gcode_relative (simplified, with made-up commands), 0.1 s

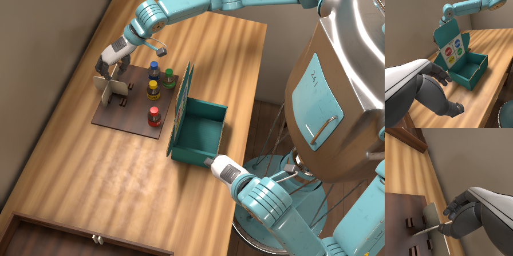R 651 -254 116, 14 -5 -99, 95 30 12, 22, tips 15 28 124, 21 65 125, 4 65 126. L 394 156 203, -26 -22 -94, -65 76 0, 57, tips 15 -11 125, 21 -83 126, 4 -83 125. Base. Camera 601 470 997, -15 -49 -86, -98 17 7

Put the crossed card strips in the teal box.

T1 G91 G1 X1.2 Y0.7 Z-1.2 A0.6 B0.3 C-3.5 S22.2
T2 G91 G1 X0.0 Y0.0 Z0.0 A0.0 B0.0 C0.0 S57.0
